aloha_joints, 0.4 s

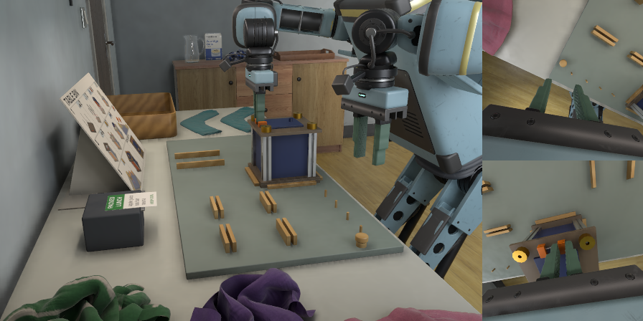R joints 124 15 -99 101 -82 82 -96, 445 -11 176, 0 0 -100, 1 -100 0, 11. L joints 146 89 -115 130 94 -94 56, 345 408 197, 0 0 -100, 26 -96 0, 38. Torso joints 421. Base. Camera 705 1114 449, -17 -93 -32, -98 19 -2
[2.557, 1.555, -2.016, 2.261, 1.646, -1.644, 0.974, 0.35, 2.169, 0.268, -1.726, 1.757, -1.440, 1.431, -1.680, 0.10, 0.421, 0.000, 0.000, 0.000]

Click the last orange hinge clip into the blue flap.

[2.558, 1.552, -2.015, 2.258, 1.648, -1.645, 0.974, 0.35, 2.163, 0.265, -1.739, 1.754, -1.444, 1.422, -1.681, 0.00, 0.420, 0.000, 0.000, 0.000]
